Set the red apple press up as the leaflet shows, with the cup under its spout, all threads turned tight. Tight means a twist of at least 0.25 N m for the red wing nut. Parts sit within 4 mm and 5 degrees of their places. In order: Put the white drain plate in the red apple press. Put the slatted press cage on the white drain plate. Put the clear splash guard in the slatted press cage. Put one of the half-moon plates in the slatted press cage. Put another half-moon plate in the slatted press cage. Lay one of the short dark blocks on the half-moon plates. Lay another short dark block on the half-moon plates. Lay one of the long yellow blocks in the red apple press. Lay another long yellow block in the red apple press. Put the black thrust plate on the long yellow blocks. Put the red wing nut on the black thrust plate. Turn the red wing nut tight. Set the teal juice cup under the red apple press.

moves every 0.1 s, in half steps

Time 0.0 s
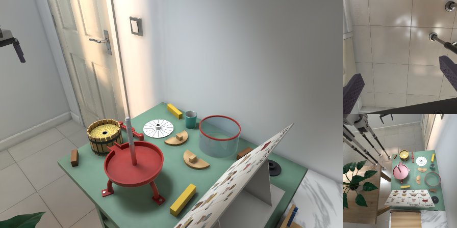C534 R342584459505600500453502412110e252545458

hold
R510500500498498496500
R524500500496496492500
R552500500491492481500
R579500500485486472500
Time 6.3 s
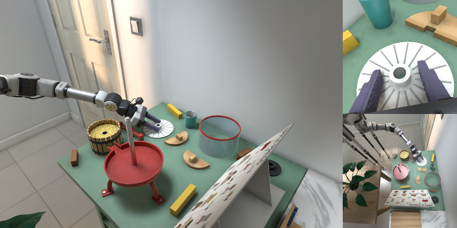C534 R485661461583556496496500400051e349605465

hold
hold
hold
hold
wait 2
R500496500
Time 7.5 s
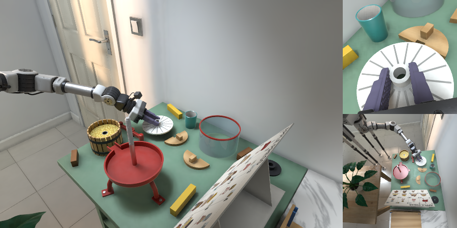C534 R485650455583556492491500400027e348601467

R501410427500518500500
R501406420500520500500
R500402414500520500500e513442509
R500402414500522500500
R497404414500522500500
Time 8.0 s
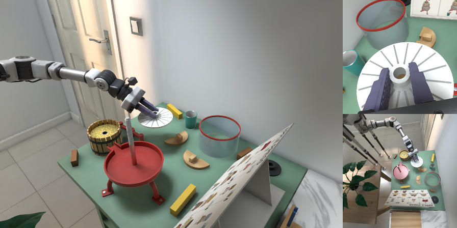C534 R485626435580556478474500403027e351588470

R500404414500522500500
R500404414500520500500
R499404416500520500500
R497404414500522500500
R498404417500522500500
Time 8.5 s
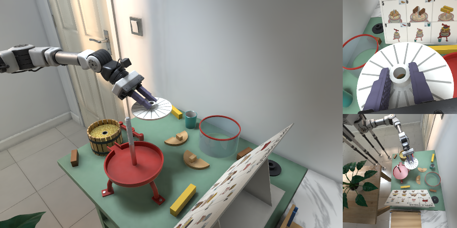C534 R485601414574556464457500410027e357576468

R498410420498520499500
R498422430498516499500
R499442450500512500500
R499462467500508500500
R500480486
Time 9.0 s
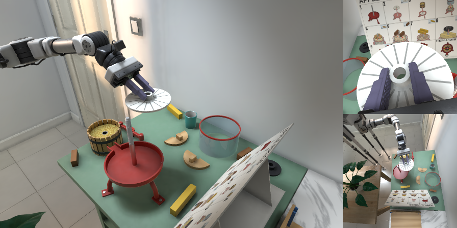C534 R485586400570556456447500415027e363568464

hold
hold
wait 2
R495500494
R486500485
R474500471
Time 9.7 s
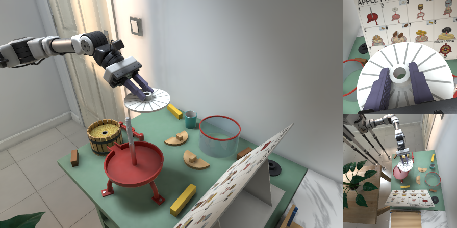C534 R484586399570556456447500415027e363567464

R465500460500502500500
R457502450
R456502449
R460504452
R466508461
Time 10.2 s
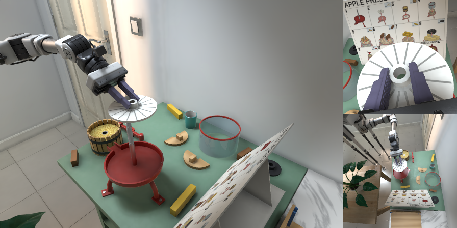C534 R474586387570556456446500416027e361564465

R477514474
R488518486
R496520495
R498526499
R500534500
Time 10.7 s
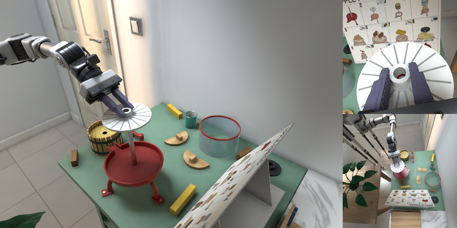C534 R471591383570556455446500416027e360565466

R502544501
R502556501
R500568503
R500576503
R500580500
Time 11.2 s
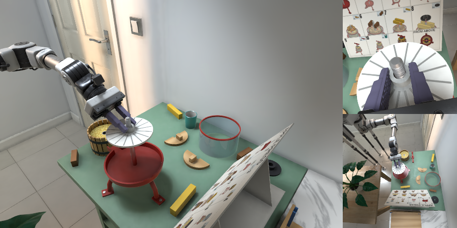C534 R471606383570556455446500416027e360574466

R500580500
R502580501e497544498
R500580503e498540496
R499578502
R499572502
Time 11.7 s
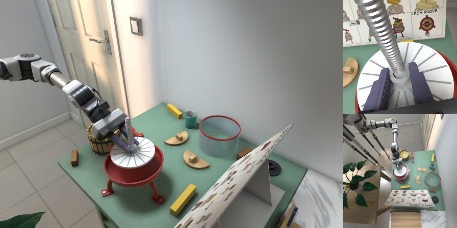C534 R471624383570556455446500416027e359586465

R502562501
R502546501
R502532501
R500520503
R500512503
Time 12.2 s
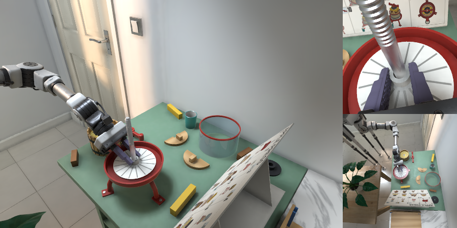C534 R470637383570556455446499416027e359593464

hold
hold
R500500500500500500500
hold
hold
hold
R500500500500500500516
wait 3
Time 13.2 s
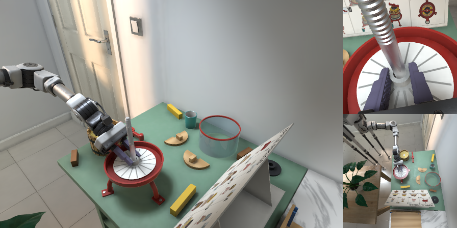C534 R470637383570555455446499416030e358593464

hold
hold
R499500502
R497498505
R489490509502500501500
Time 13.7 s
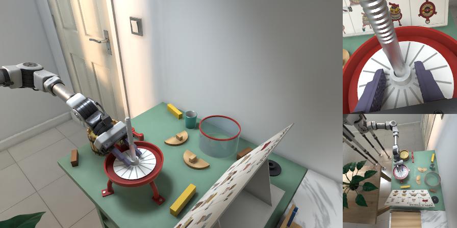C534 R470637384570556455446499416043e358593464

R477476515
R468462521
R463454525
R464456523
R470466518
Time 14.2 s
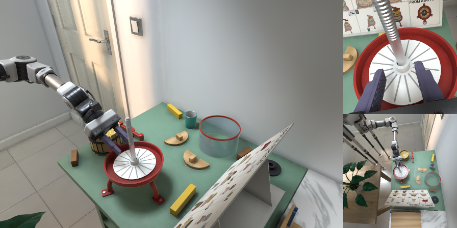C534 R462628389570556455446500416043e351588470

R482478512
hold
hold
hold
R498500499
hold
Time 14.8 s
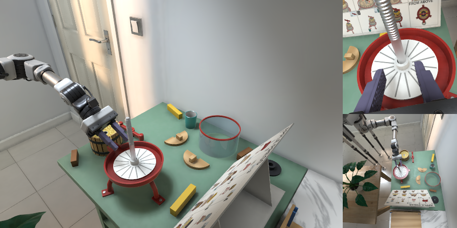C534 R460625390570556455446500416043e348586471

R493500510502494501500
R485502524502488504500
R470504550504476508500e465506514
R455506573505464511500e450510518
R441506590506452516500e440510521
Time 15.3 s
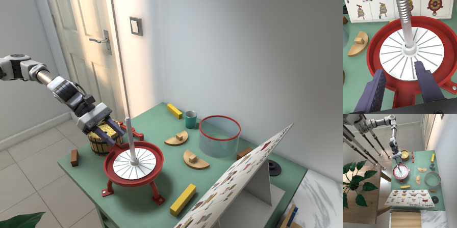C534 R456626397572560465456500410043e342588474

R434508600506446519500e438506522
R429508606505444521500e439498520
R426508607502444521500e443488518
R423508607500444520500
R423508605499444522500
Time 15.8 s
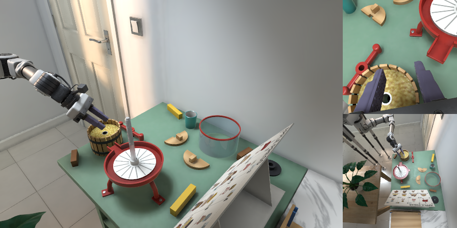C534 R438627422569572500501499400043e326587479

R427508598498448520500
R434506588496452519500
R448506569497464515500
R465504546497476510500
R481502523499486504500
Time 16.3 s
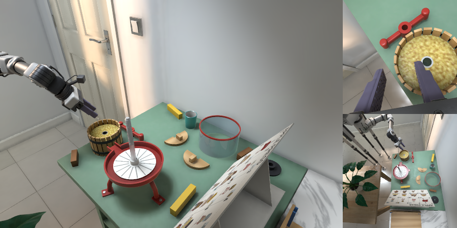C534 R421629444553582523541499409043e316585481

hold
R499500502
hold
hold
R504508501499500502487
R508516503
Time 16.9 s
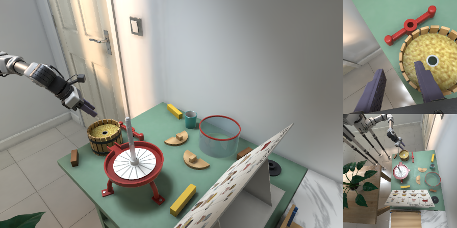C534 R421629445551582525543500410043e316585481

R513530507500496500500
R517540507500494500500
R519548508500494500500
R516548509500496500500
R511544505
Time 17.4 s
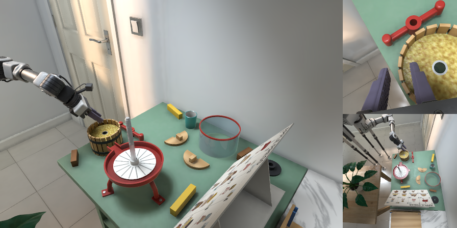C534 R424639447550583526547500412030e319591479

R506536502500498500500
R502524501
R500516500
hold
hold
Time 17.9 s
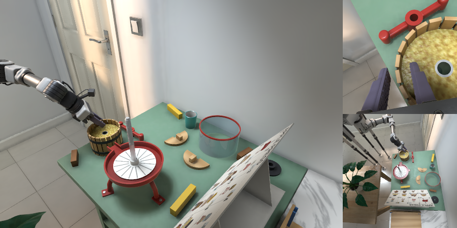C534 R425645447550583527548500412030e319594479

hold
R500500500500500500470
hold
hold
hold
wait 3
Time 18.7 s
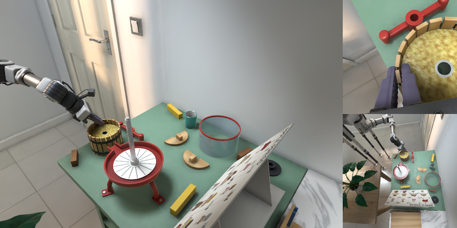C534 R425645447549583527548500412008e320594479

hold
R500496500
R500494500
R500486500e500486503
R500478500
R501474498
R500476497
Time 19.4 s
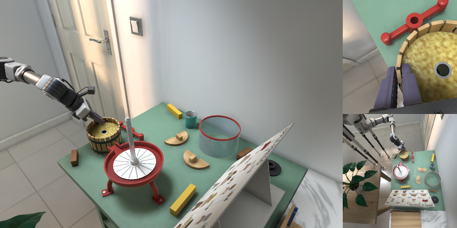C534 R425642448549583527548501412009e320591479

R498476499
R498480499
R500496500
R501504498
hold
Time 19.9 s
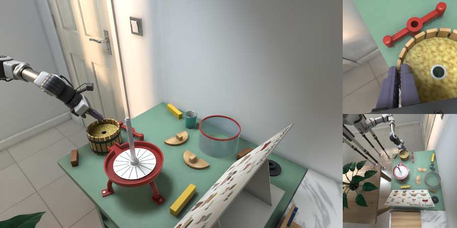C534 R425639448550582527548500412000e320590479

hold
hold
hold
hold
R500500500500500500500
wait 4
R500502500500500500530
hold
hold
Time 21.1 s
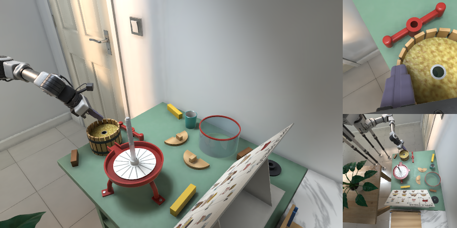C534 R425639448550582527548500412000e320590479

hold
hold
hold
hold
R499502502
R499506502500502500500
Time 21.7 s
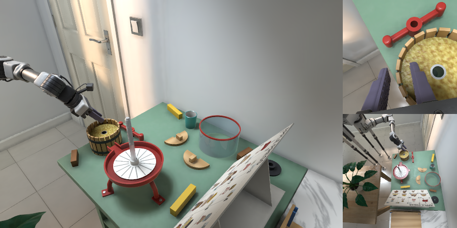C534 R425639448550582527548500412030e320590479

R498514503
R498520503500502500500
R499522502500502500500
R500520500
R500516500
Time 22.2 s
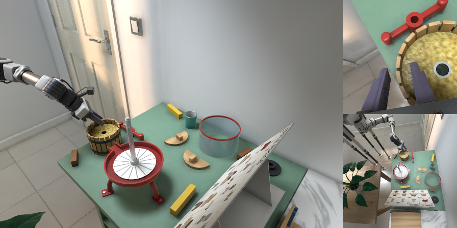C534 R425644448550582526546500411030e318592479

R499510502
R500506500
R500502500
hold
R500500500500500500470
hold
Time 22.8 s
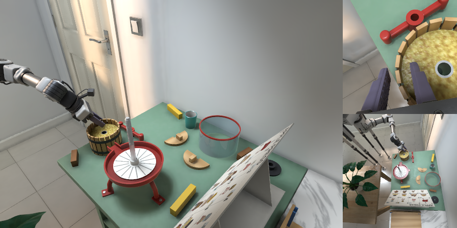C534 R425645448550582526546500411030e318593479

hold
hold
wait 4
R500498500
R500496500
R500490500
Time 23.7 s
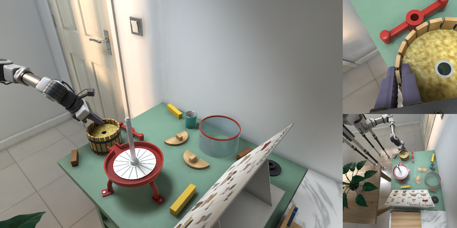C534 R425645448550582526546500411008e318593479

R500486500
R500482500
R500480497
R500482497
R500484497
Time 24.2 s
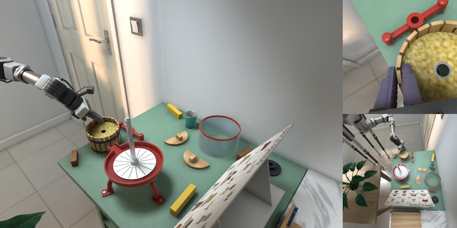C534 R425642448550583527546501411009e319591479

R498488499497500498500
hold
hold
R500496500497500498500
hold
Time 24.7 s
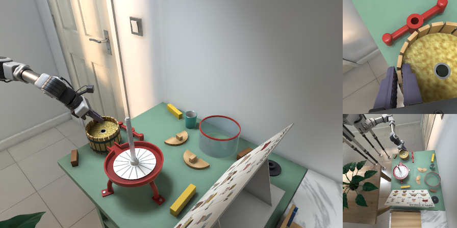C534 R425641448550583526546500411010e318591479

hold
R500494497500500497500
R499492494503500500500
R501488491508500503500
R504484488511500505500
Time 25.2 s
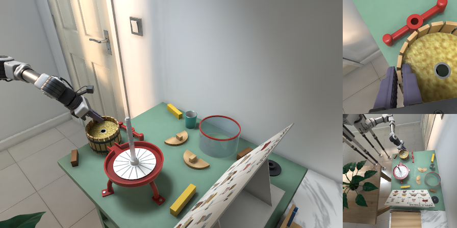C534 R425641448549582529546504411009e321590479

R507480487513500507500
R506478485515500506500
R506476485515500506500
R507478483515500506500
R509476484515500506500
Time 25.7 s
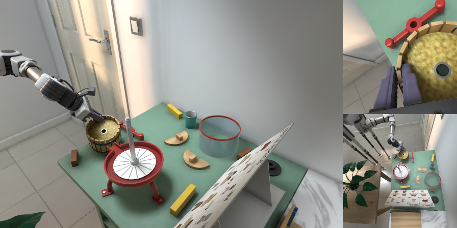C534 R427636444543581541545520413009e332584478

R506474485515500506500
R504472488509500504500
R501470491506500502500
R501470496
R500472497
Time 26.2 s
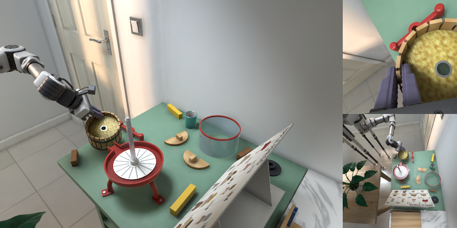C534 R428630442539578548544530415008e340578476

R498478499
R498484499
hold
hold
hold
R502488494498506499500
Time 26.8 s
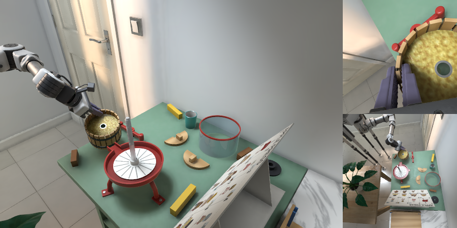C534 R428628442540578548544530415008e340577476

R504476491498512499500
R510458485498524499500
R514442480498532499500
R517430473497540498500
R518424468497544498500
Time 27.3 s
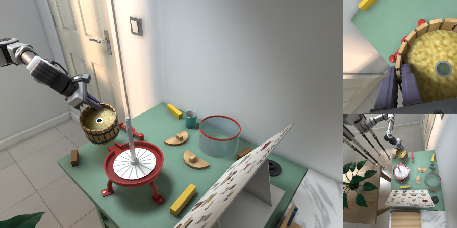C534 R431616437550579535520529406008e337572478

R520424468497546498500
R522424466497548498500
R525430461496548499500
R528436454496546499500
R531444446497546500500
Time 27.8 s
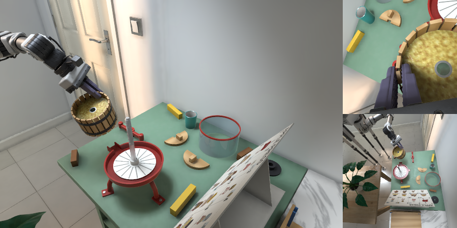C534 R438599428559580510480526406008e334565478

R533450440497546500500
R534452438496546499500
R535452437496546499500
R534452438497548500500
R534452438497548500500
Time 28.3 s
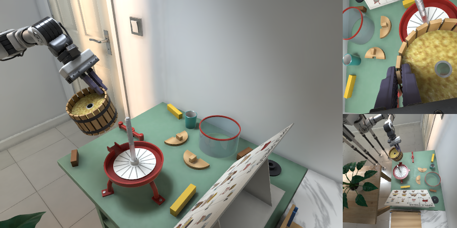C534 R447588412557580484443525422008e343563475

R534452438496546502500
R531454439496546502500
R528454444499542502500
R525460451499538502500
R520468462497528500500
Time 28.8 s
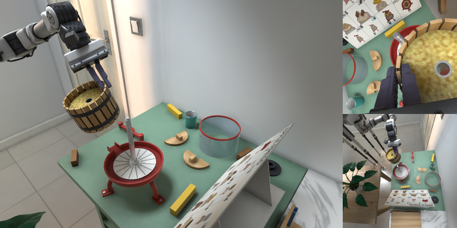C534 R455578398546581463418523448008e357562467

R512480477497518500500
R503488490499508502500
R500490497
hold
R497496500498500503500
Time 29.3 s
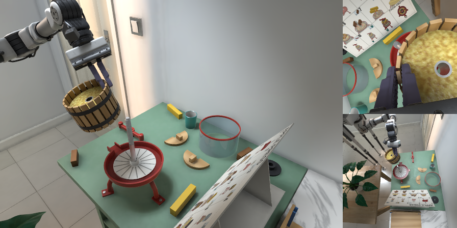C534 R456577396544581461415523453008e361561465

R497496500
hold
hold
hold
R503490500
R510480497
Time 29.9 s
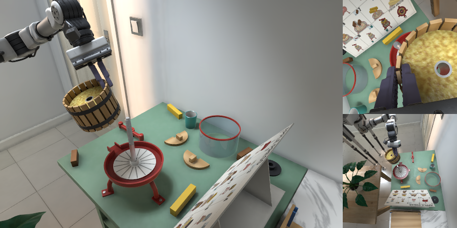C534 R457576396543581460415522453008e361561464

R520466492
R528456488
R539454483499500502500
R546458484
R553470481
